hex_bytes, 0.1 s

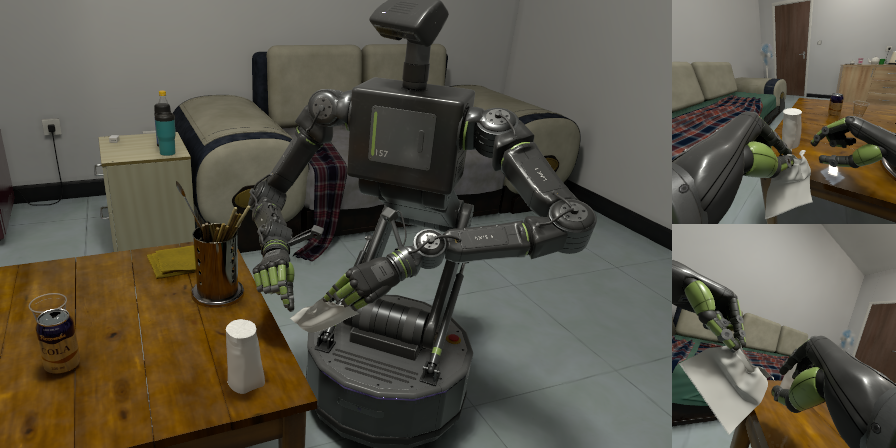R -68 658 993, 27 63 -73, -20 -70 -68, 9, tips 15 30 124, 15 65 126, 6 43 74, -10 41 66, -21 39 60. L 19 623 969, -70 70 13, 49 34 80, 0, tips 14 -40 125, 16 -52 126, 7 -45 64, -11 -42 57, -22 -41 52. Camera 1323, 2 43 90, 100 -5 0

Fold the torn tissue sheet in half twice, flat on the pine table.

7F77FA827800800800E77800800800800800800800800800800800800800800800800800800800800800FE8800800800800800800800800800800800800800800800
